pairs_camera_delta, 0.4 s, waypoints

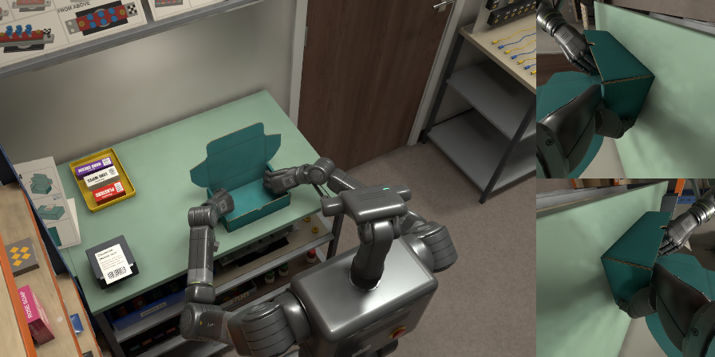R 20 9 1875, -33 -15 93, -85 47 -23, 8, tips 14 34 124, 21 57 125, 4 59 124, -12 54 122, -27 56 109. L -176 91 1808, -42 -4 91, -88 29 -39, 4, tips 17 -37 124, 25 -57 125, 4 -56 124, -13 -54 120, -27 -55 109. Base. Camera 2360, 2 -62 -78

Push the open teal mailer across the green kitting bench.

R: position x=-1 y=-11 z=-16 rotation rx=-4.3 ry=-1.3 rz=-2.3 grip=+6 thumb thumb_x=+0 thumb_y=-4 thumb_z=+0 index index_x=+0 index_y=+3 index_z=+0 middle middle_x=+0 middle_y=+5 middle_z=+0 ring ring_x=+0 ring_y=+3 ring_z=+0 little little_x=+0 little_y=+3 little_z=+0 | L: position x=+1 y=-8 z=-18 rotation rx=+0.4 ry=+3.0 rz=+1.9 grip=+6 thumb thumb_x=-1 thumb_y=+3 thumb_z=+0 index index_x=-4 index_y=-3 index_z=+0 middle middle_x=+0 middle_y=-4 middle_z=+0 ring ring_x=+0 ring_y=-4 ring_z=+0 little little_x=+0 little_y=-4 little_z=+0 | base forward=+0 left=+0 turn_left=+0.0
